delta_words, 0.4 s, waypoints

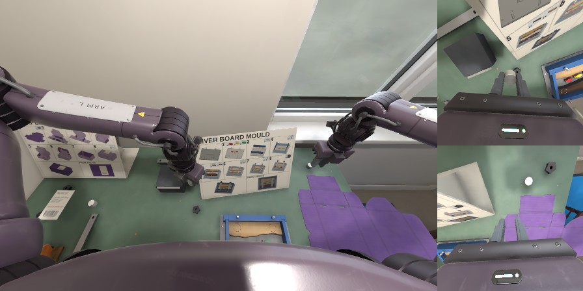R 408 522 307, 0 100 0, 100 0 -1, 22. L -104 513 230, 0 100 0, 88 0 -48, 25. Base. Head 0 52. Camera 688, 0 79 61, 100 0 0

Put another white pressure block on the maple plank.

R right 0 L right 113 down 23 near 84 ccw 18 close 5 B500500500
